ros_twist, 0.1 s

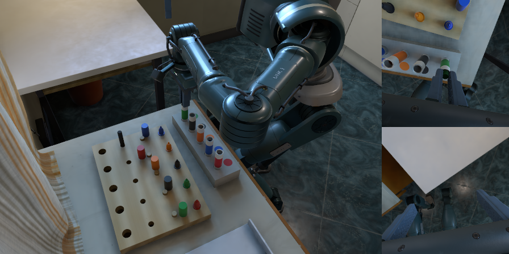R 372 -187 222, 0 0 -100, 0 -100 0, 110. L 338 185 117, 0 0 -100, 36 -93 0, 11. Base. Camera 375 849 727, -6 -67 -74, -100 7 1

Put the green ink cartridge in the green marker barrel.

right_twist: {linear: {x: 0.000, y: 0.000, z: 0.000}, angular: {x: 0.00, y: 0.00, z: 0.00}}
right_gripper: {position: 0.110}
left_twist: {linear: {x: 0.000, y: 0.000, z: 0.000}, angular: {x: 0.00, y: 0.00, z: 0.00}}
left_gripper: {position: 0.026}
cmd_vel: {linear: {x: 0.000, y: 0.000}, angular: {z: 0.00}}
